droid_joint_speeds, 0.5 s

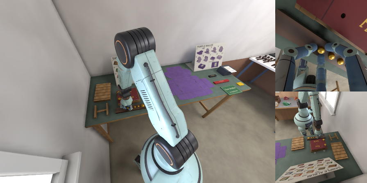R joints 9 33 123 4 19 104, 386 -63 31, 0 1 -100, -44 -90 0, 21, tips 0 -19 147, 16 9 146, -16 9 146. Torso joints 302. Base. Head -43 50. Camera 27 157 731, 47 -45 -76, -69 -73 0

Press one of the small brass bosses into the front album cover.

[0.00, 0.01, 0.00, 0.00, 0.00, 0.00, 1.00, 0.000, 0.015, 0.000, -0.011, -0.007, 0.000, 0.008, -0.007, 0.001, 0.000, 0.000, 0.000, 0.000, 0.00, 0.00]
